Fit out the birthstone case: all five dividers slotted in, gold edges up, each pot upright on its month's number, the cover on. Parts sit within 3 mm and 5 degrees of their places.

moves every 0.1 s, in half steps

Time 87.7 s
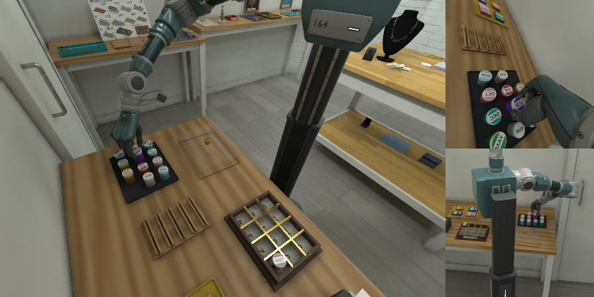C543 R432623378500600500481500402016t515525624i515567625m506544571r491540563l479540557e470534464

R565452454t500512497m500500497r500500497l500500498
R590466437m500500497r500500497l500500498
R604480427
R606490423m500500497r500500497l500501498
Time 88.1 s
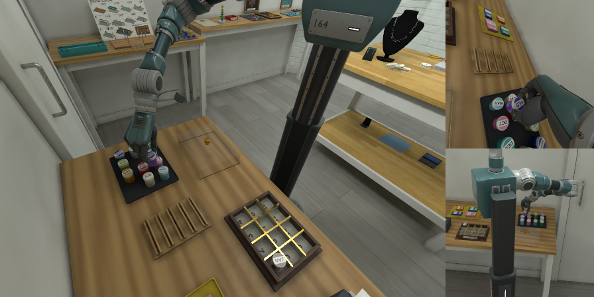C543 R451617365500600500482500402016t515525624i515567625m506544568r491540560l479540554e469533462

R605496425
R606498428
R606498428m500500497r499501498l500501498
R607498426
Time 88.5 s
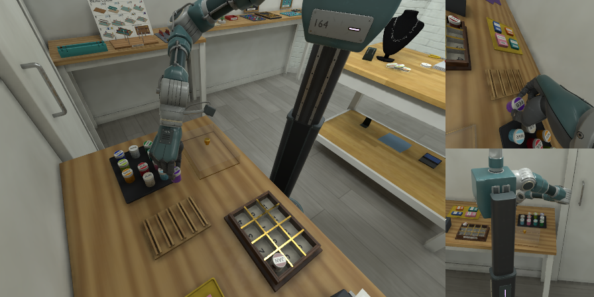C543 R473617349500600500481500402016t515525624i515567625m507544565r490540558l479541552e472547454

R605498425
R606500428m500501498r500502499l500501499
R606498428
R606498428
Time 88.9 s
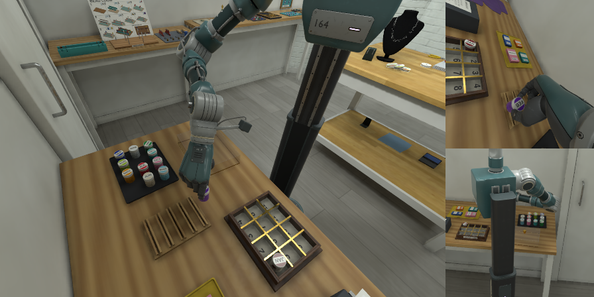C543 R492617335500600500481500402016t515525624i515567625m507545563r490542556l478542551e480563440

R607498426
R607500426
R604500427
R603502428500498500500
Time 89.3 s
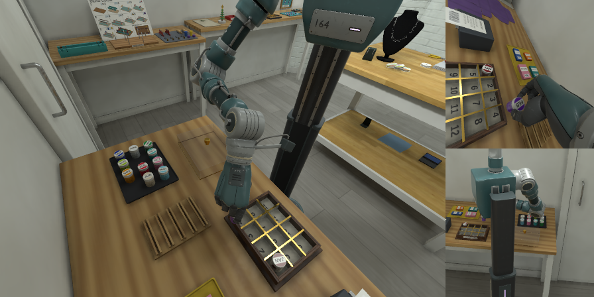C543 R514617319500600500481500402016t515525624i515567625m507545562r490542556l478542551e492574421

R596502436e553522420
R583506444
R559510460
R539512475
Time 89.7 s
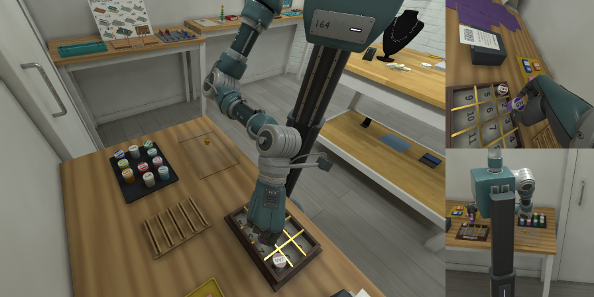C543 R532619306500600500482500402016t515525624i515567625m507545562r490542556l478542551e503578407

R519506489
hold
hold
hold
hold
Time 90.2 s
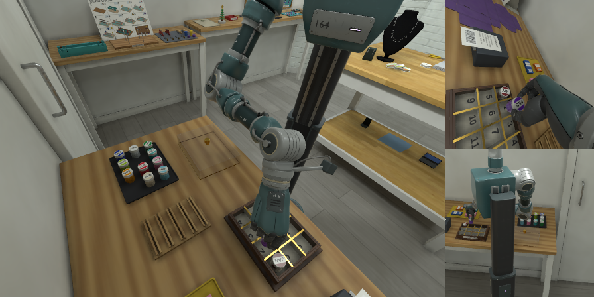C543 R533619305500600500482500402016t515525624i515567625m507545562r490542556l478542551e505579405

R503500502
hold
hold
R502500501
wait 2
R503518499
R503536499
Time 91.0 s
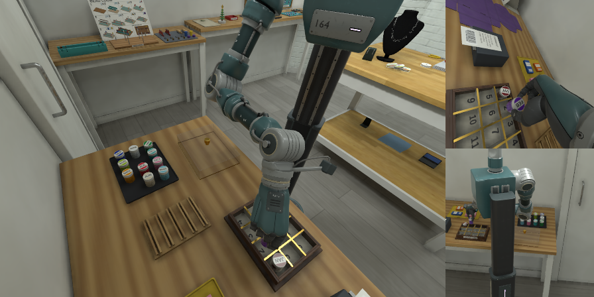C543 R533621305500600500482500402016t515525624i515567625m507545562r490542556l478542551e505579406

R504548500
R504548500
R504538500
R502526501
